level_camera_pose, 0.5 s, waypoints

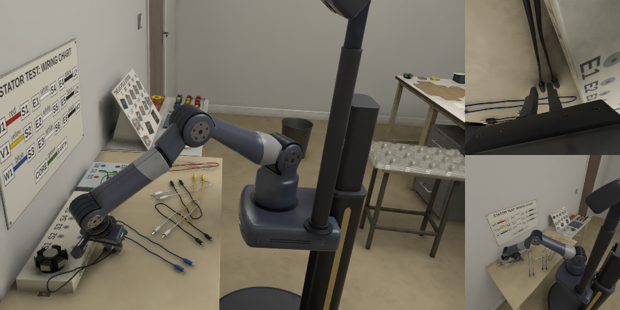R -287 773 989, 12 85 51, -97 0 24, 21. Base. Camera 794, 3 42 91, 100 -7 0
R428693497512585551403500524021 B500500500

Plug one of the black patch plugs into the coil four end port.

R428695498512585551403500524000
